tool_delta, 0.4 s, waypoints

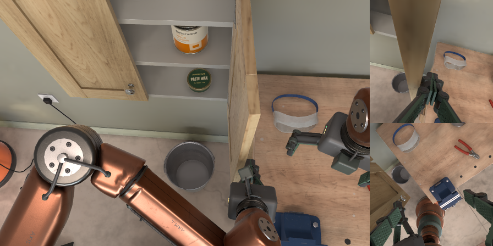R 238 696 183, 0 100 0, 89 0 -46, 138. L 96 820 218, 10 71 70, 99 0 -14, 0. Camera 1101, -8 92 38, 100 8 0

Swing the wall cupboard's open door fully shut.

R500500500500500500500 L498421498501500500500
